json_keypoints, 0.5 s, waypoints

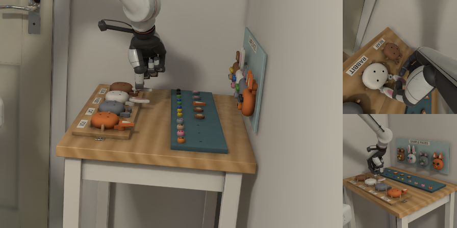R 600 13 40, 7 -11 -99, 40 91 -7, 6, tips 25 47 155, 26 85 157, 9 63 92, -15 60 82, -31 59 74. Base. Camera 6 -1567 460, 39 88 -28, 92 -38 8
{"arm": {"points": [592.0, 26.1, 158.6, 595.0, 1.1, 40.5, 605.3, 24.6, 38.6], "thumb": [24.7, 46.7, 154.5], "index": [25.5, 84.7, 156.6], "middle": [8.9, 62.6, 92.2], "ring": [-14.5, 59.7, 82.0], "little": [-30.9, 59.0, 74.2]}, "base": [0.0, 0.0, 0.000]}

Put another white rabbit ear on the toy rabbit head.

{"arm": {"points": [590.3, 30.3, 153.2, 594.2, 8.8, 34.7, 602.2, 27.1, 33.4], "thumb": [24.8, 50.5, 153.1], "index": [26.2, 80.8, 154.8], "middle": [8.9, 62.1, 92.5], "ring": [-14.8, 59.9, 81.9], "little": [-30.1, 58.6, 74.5]}, "base": [0.1, 0.0, 0.000]}
